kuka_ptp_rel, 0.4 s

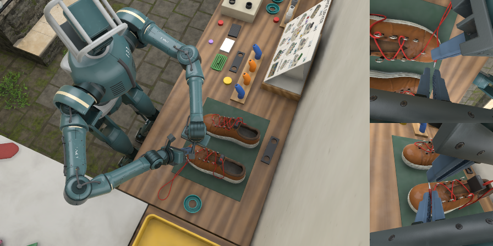R joints 92 58 -116 117 -112 16 -27, 468 -112 119, 43 66 -62, 86 -8 50, 5. L joints 96 -11 -104 54 -75 91 -26, 478 -76 146, -10 14 -98, -99 -1 10, 8. Torso joints 396. Base. Camera 676 -530 1392, -20 38 -90, 90 43 -2

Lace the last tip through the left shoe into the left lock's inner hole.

R: PTP_REL {A1 -4.92, A2 -1.17, A3 6.61, A4 -11.11, A5 44.19, A6 6.97, A7 -39.65}
R: GRIP(0.3)
L: PTP_REL {A1 -3.09, A2 2.88, A3 4.35, A4 -3.66, A5 1.61, A6 -5.86, A7 -5.04}
L: GRIP(8.9)
SET_torso({t1 -1.1})
